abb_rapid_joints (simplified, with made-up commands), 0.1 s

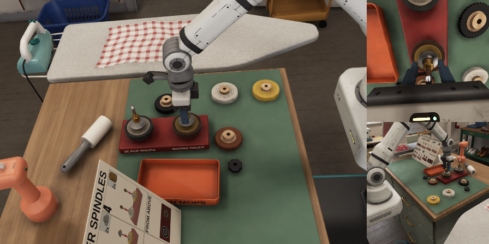R joints -4 39 93 -1 48 5, 640 43 117, 1 -1 -100, 0 -100 1, 43. Torso joints 600. Base. Camera 542 739 903, 10 -64 -76, -99 -3 -10
MoveAbsJ [-4.3,38.6,93.2,-0.6,47.8,4.7], v10, fine, tool0;
g_MoveTo 42.9;
Set_torso [599.6];
Set_base [0.0,0.0,0.0];

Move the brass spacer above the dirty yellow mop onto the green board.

g_MoveTo 2.9;
